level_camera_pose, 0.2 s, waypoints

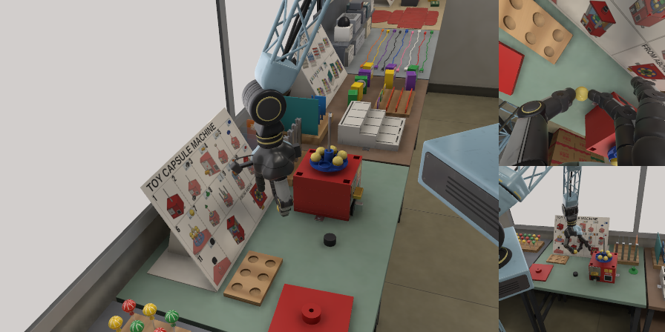R 35 664 909, 11 99 2, -21 0 98, 20, tips 0 -23 175, 30 95 177, 0 20 177, -30 94 176. Camera 785, -3 52 85, 100 7 0
R509666477511599502479500598020t500500500i500500500m500500500r500500500

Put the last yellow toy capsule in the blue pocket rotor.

R514662483514599505464500593005t500524489m500462480
